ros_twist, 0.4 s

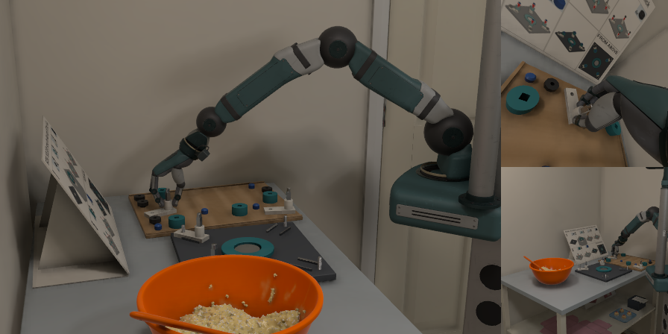R 678 314 41, 0 0 -100, 90 43 0, 15, tips 16 31 125, 24 62 125, 6 60 126. Base. Camera -313 1590 606, 48 -83 -28, -86 -50 0

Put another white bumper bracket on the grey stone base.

twist: {linear: {x: -0.003, y: 0.001, z: 0.049}, angular: {x: 0.00, y: 0.00, z: 0.00}}
gripper: {position: 0.001}
thumb: {thumb_x: -0.001, thumb_y: 0.002, thumb_z: -0.002}
index: {index_x: 0.000, index_y: 0.000, index_z: 0.000}
middle: {middle_x: 0.000, middle_y: 0.000, middle_z: 0.000}
cmd_vel: {linear: {x: 0.000, y: 0.000}, angular: {z: 0.000}}
